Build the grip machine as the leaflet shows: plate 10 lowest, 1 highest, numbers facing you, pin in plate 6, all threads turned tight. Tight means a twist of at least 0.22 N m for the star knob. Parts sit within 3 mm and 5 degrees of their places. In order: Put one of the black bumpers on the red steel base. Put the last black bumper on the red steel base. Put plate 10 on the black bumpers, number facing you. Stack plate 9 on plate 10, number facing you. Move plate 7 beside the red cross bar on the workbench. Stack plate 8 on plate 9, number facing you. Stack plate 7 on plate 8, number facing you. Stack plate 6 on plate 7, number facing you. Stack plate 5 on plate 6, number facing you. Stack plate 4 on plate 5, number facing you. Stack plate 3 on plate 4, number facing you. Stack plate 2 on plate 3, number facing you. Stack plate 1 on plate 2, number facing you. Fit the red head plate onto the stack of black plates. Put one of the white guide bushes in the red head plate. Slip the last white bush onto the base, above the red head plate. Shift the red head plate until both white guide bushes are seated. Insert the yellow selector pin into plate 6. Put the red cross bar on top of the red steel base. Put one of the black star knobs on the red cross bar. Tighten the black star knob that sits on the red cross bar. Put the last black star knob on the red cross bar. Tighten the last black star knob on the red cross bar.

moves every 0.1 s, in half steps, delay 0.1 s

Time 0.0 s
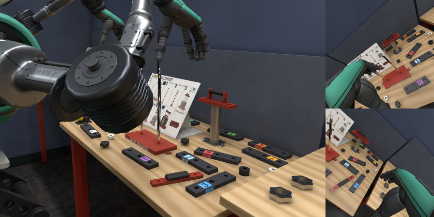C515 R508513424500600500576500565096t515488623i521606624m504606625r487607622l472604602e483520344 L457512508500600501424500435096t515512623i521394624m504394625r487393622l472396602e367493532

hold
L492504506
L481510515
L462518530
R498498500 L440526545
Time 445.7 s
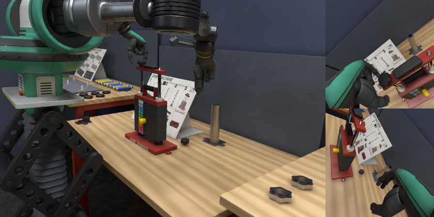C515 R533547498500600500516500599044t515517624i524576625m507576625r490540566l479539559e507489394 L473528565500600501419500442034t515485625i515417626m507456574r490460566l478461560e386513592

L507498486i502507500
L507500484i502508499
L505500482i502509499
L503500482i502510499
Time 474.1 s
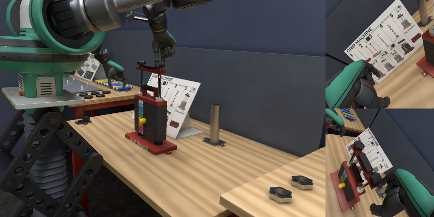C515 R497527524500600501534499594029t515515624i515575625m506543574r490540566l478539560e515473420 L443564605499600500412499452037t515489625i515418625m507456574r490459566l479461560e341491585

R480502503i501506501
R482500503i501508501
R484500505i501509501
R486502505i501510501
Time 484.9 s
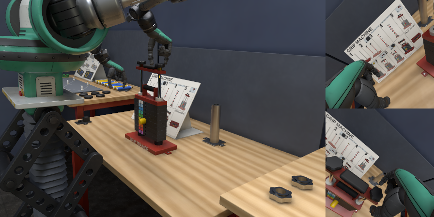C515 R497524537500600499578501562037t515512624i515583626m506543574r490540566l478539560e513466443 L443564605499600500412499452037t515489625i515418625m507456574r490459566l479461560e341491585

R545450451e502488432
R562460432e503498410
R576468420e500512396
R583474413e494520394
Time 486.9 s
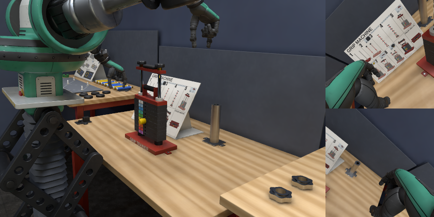C515 R533507497499600500578501563037t515512624i515583626m506543574r490540566l478539560e507475398 L443564605499600500412499452037t515489625i515418625m507456574r490459566l479461560e341491585

hold
hold
hold
hold
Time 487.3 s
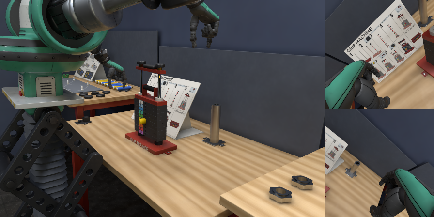C515 R533507497499600500578501563037t515512624i515583626m506543574r490540566l478539560e507475398 L443564605499600500412499452037t515489625i515418625m507456574r490459566l479461560e341491585

done
